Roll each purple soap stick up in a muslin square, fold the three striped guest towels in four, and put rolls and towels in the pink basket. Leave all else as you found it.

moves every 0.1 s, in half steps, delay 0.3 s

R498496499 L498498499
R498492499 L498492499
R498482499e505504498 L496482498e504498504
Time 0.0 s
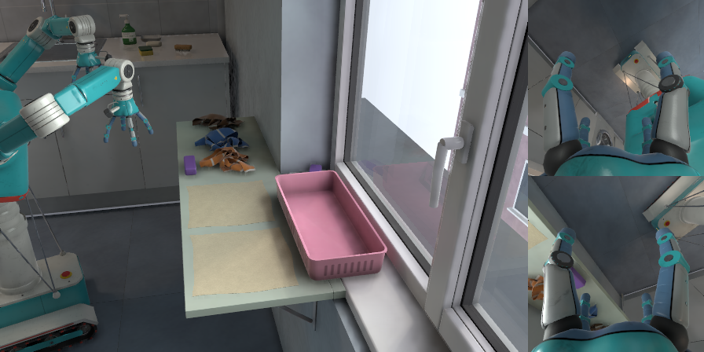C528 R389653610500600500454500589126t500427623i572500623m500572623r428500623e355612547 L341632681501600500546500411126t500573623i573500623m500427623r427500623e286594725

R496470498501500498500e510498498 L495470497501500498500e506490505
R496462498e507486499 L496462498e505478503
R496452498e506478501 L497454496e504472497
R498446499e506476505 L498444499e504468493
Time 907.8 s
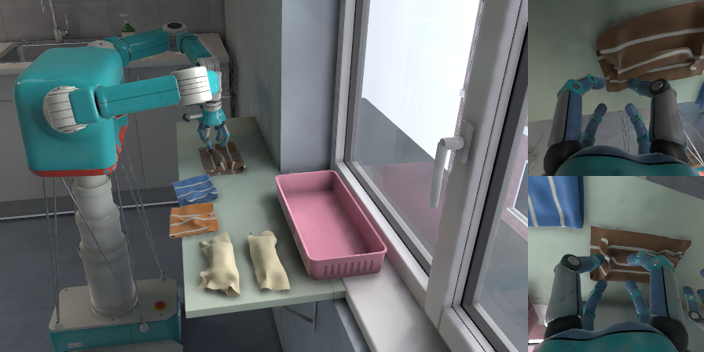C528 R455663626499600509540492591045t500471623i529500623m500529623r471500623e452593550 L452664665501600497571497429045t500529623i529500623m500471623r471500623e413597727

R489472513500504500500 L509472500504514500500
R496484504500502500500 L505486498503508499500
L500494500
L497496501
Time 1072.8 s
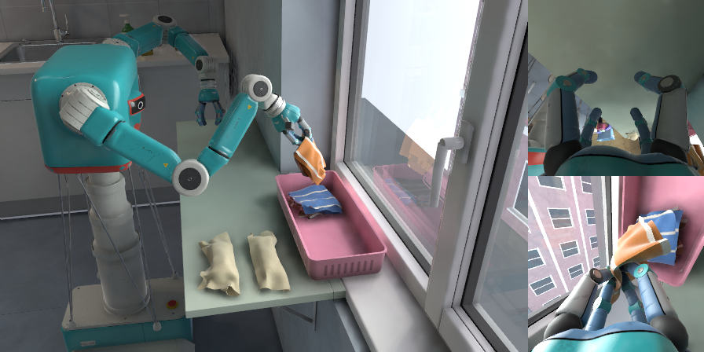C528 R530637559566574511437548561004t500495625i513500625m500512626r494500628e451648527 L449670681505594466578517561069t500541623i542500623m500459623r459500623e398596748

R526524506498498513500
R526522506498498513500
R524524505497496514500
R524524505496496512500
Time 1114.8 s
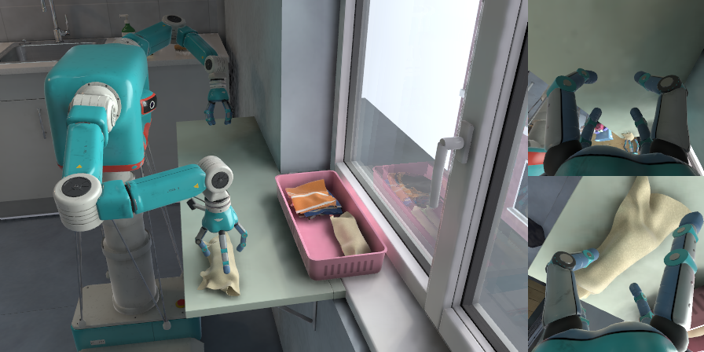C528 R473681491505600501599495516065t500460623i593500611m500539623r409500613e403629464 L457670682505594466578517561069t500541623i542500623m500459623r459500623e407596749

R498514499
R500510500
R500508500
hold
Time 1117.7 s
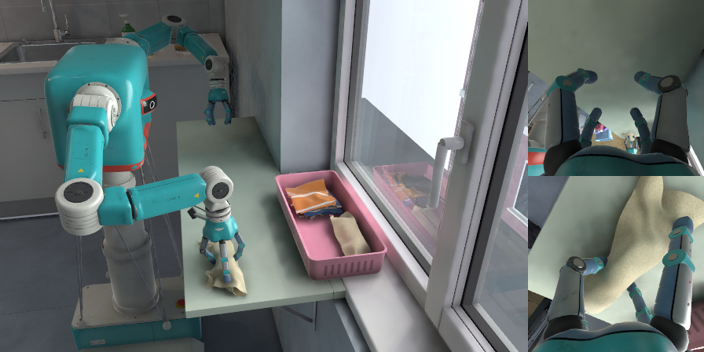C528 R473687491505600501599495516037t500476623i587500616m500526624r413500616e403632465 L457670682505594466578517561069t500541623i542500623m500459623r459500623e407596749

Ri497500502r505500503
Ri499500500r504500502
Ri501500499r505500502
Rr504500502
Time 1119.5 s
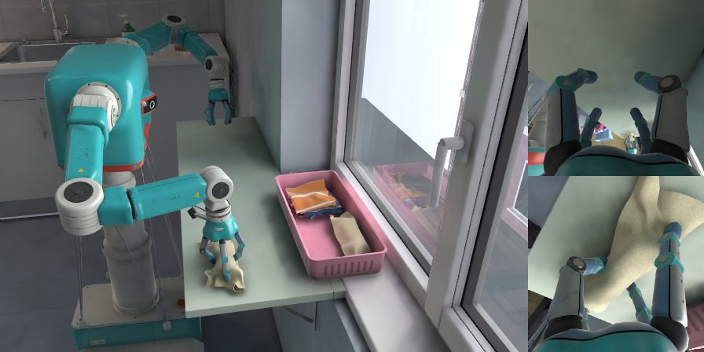C528 R473686490505600501599495516037t500476623i581500620m500526624r422500621e403631465 L457670682505594466578517561069t500541623i542500623m500459623r459500623e407596749

R497472501
R497474501
R498474499
R500474500
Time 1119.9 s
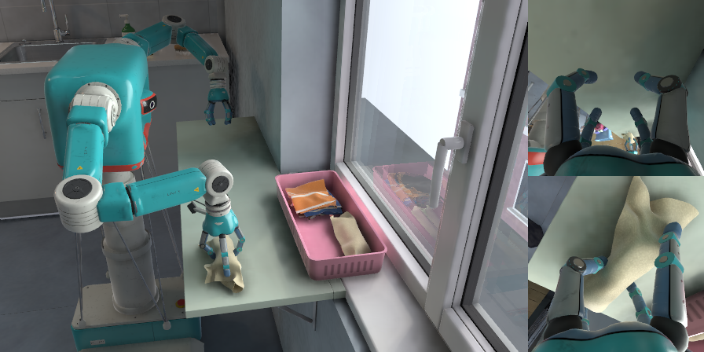C528 R473681490505600501599495516037t500476623i581500620m500526624r422500621e403629464 L457670682505594466578517561069t500541623i542500623m500459623r459500623e407596749

R498476499
R498480499
R500486500
R500492500
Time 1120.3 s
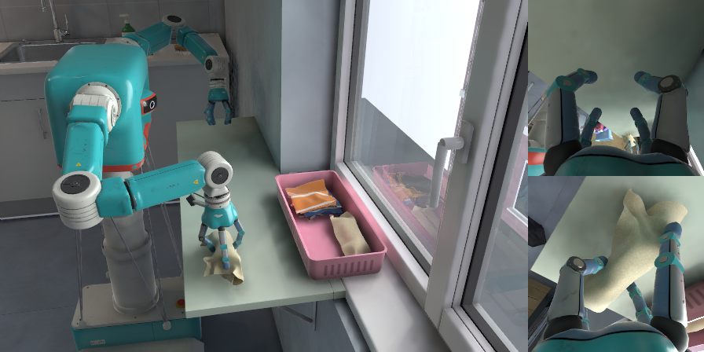C528 R473677491505600501599495516037t500476623i581500620m500526624r422500621e403626463 L457670682505594466578517561069t500541623i542500623m500459623r459500623e407596749

hold
hold
hold
hold
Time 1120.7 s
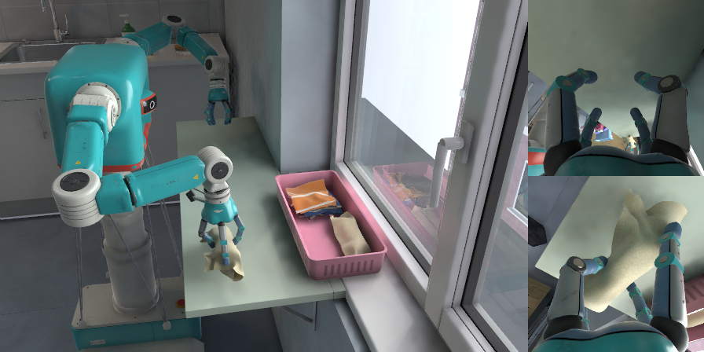C528 R473674490505600501599495516037t500476623i581500620m500526624r422500621e404626463 L457670682505594466578517561069t500541623i542500623m500459623r459500623e407596749

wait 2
R504488502
R509478504499500497500
R515470505
R517466506501500498500
R520464505502500496500
R521462506
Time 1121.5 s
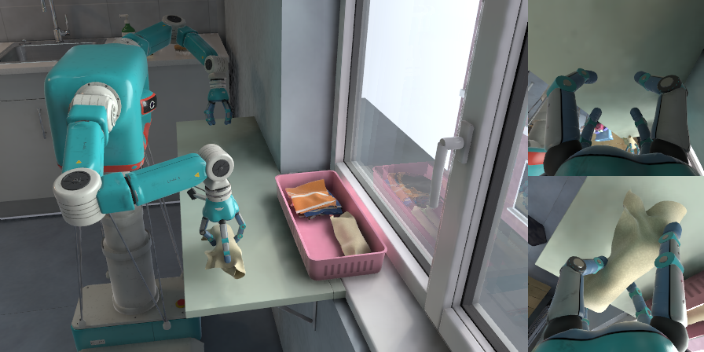C528 R475672491506600501599494516037t500476623i581500620m500526624r422500621e406624463 L457670682505594466578517561069t500541623i542500623m500459623r459500623e407596749

R521462506499500497500
R521464506500500496500
R523468507
R527472509501500498500
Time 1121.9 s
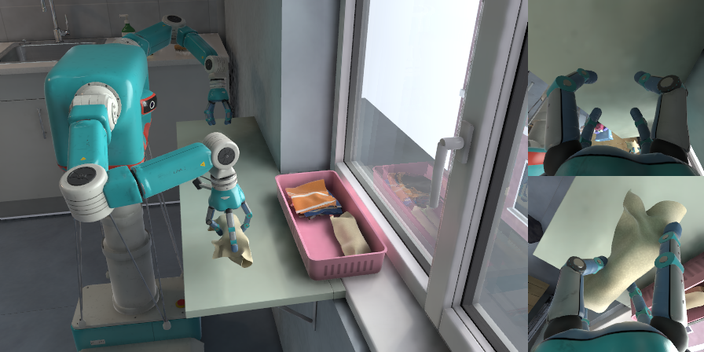C528 R480664492508600501598492516037t500476623i581500620m500526624r423500621e410622464 L457670682505594466578517561069t500541623i542500623m500459623r459500623e407596749

R534476512500500496500
R540480513501500494500
R544484515501500494500
R546488516501500494500
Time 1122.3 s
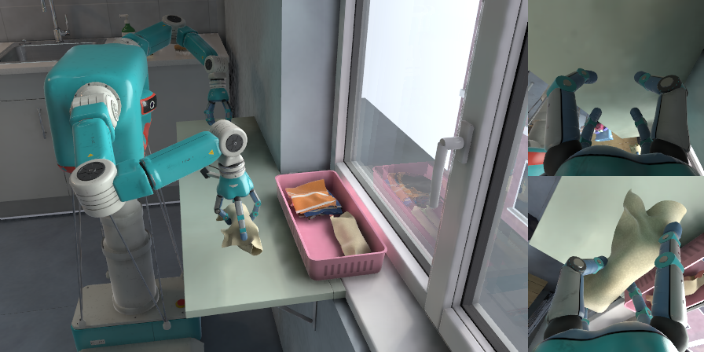C528 R486658494510599502598490516037t500476623i581500620m500526624r423500621e417621466 L457670682505594466578517561069t500541623i542500623m500459623r459500623e407596749

R548490515501500494500
R550492516501500494500
R552492517501500494500
R552492517501500494500
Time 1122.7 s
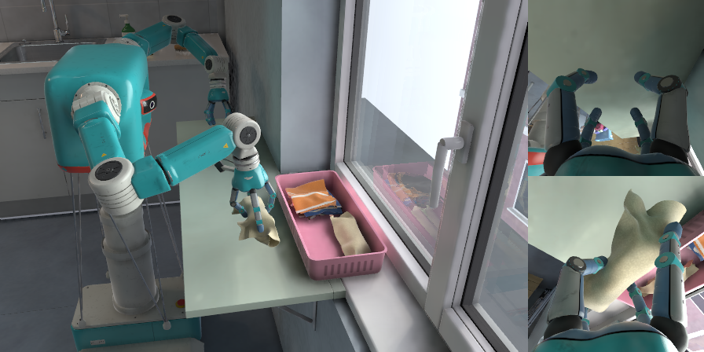C528 R496656498514599502598486516037t500476623i581500620m500526624r423500621e426622469 L457670682505594466578517561069t500541623i542500623m500459623r459500623e407596749

R550490516501500494500
R550490516501500494500
R550492516501500494500
R549494518501500494500
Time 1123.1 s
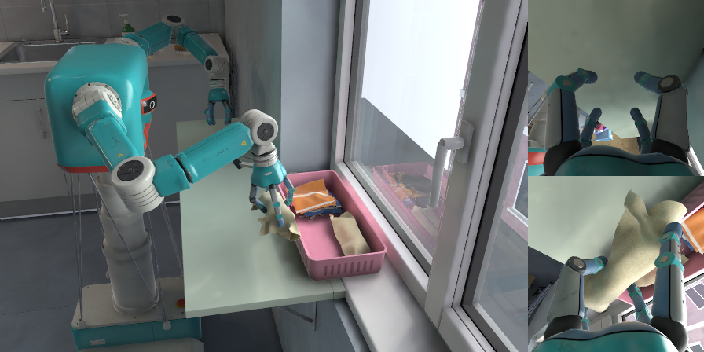C528 R508655501518598503597482516037t500476623i581500620m500526624r423500621e435624475 L457670682505594466578517561069t500541623i542500623m500459623r459500623e407596749

R546496516501500494500
R545500513
R541506512
R537512512
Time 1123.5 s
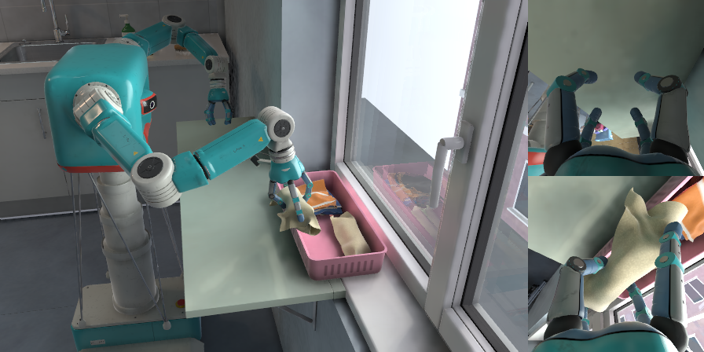C528 R520654505522597504596478516037t500476623i581500620m500526624r423500621e444624482 L457670682505594466578517561069t500541623i542500623m500459623r459500623e407596749

R535516511
R531518509
R530522508499500502500
R530524508
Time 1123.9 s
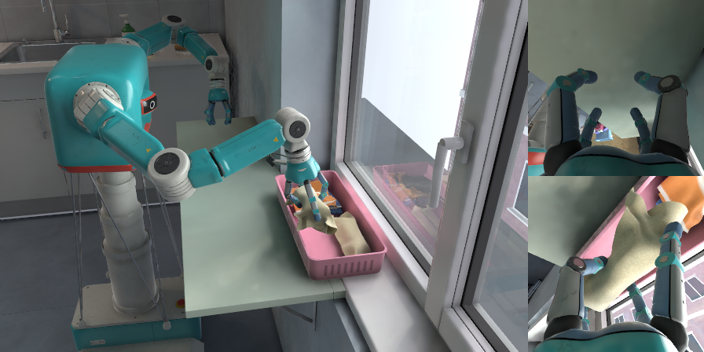C528 R529657508523597504596477516037t500476623i582500620m500526624r423500621e450625488 L457670682505594466578517561069t500541623i542500623m500459623r459500623e407596749

R531522509
R530522508499500502500
R521518506
R513510504
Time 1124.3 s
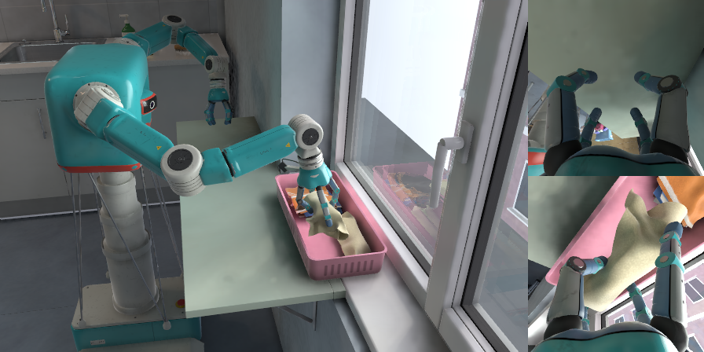C528 R535662509521598504596478516037t500476623i582500620m500526624r423500621e454625493 L457670682505594466578517561069t500541623i542500623m500459623r459500623e407596749

R505502503
hold
R498496499
hold
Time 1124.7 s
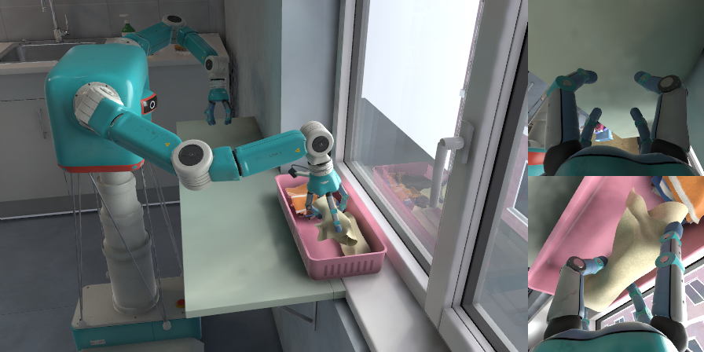C528 R541667511520598504597479516037t500476623i582500620m500526624r423500621e459625500 L458670682505594466578517561069t500541623i542500623m500459623r459500623e407596749

hold
hold
hold
hold
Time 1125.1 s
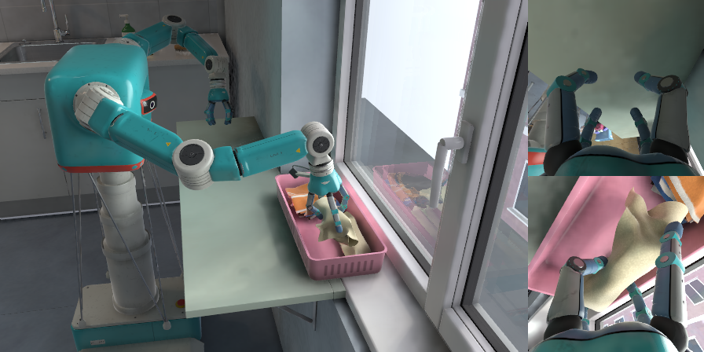C528 R541667511520598503596479516037t500476623i582500620m500526624r423500621e459625500 L457670682505594466578517561069t500541623i542500623m500459623r459500623e407596749

hold
hold
hold
hold
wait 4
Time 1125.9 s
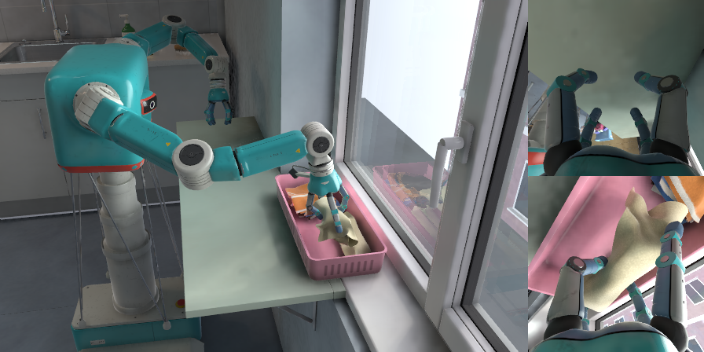C528 R541667511520598503596479516037t500476623i582500619m500526624r423500621e459625500 L457670682505594466578517561069t500541623i542500623m500459623r459500623e407596749

hold
hold
hold
hold
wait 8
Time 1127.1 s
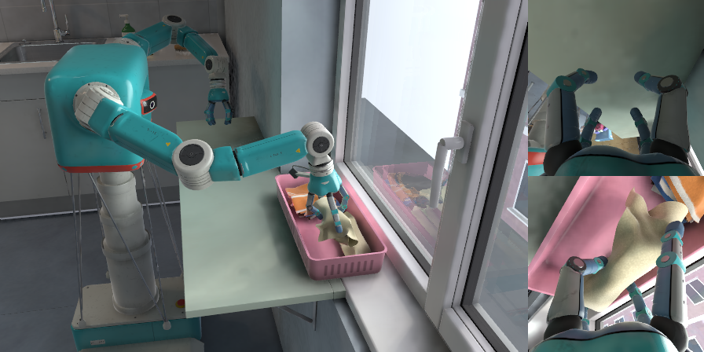C528 R541667511520598503596479516037t500476623i583500619m500526624r423500621e459625500 L457670682505594466578517561069t500541623i542500623m500459623r459500623e407596749

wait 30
R498502499
R499508497
R499516497499500502500
R499520497
R499520497
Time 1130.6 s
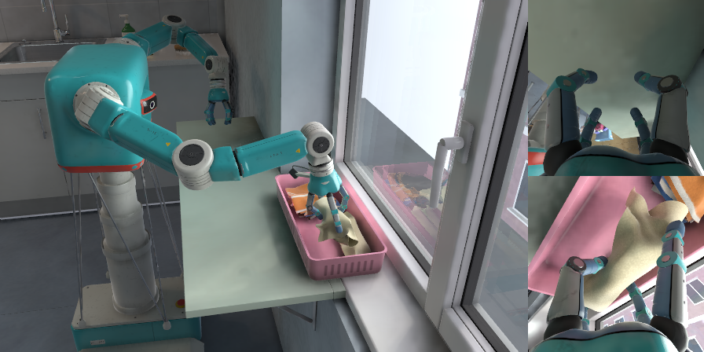C528 R541668511521598503596479516037t500476623i583500619m500526624r423500621e459626500 L457670682505594466578517561069t500541623i542500623m500459623r459500623e407596749

R499520497499500502500
R498520499
R498518499
R498516499501500503500
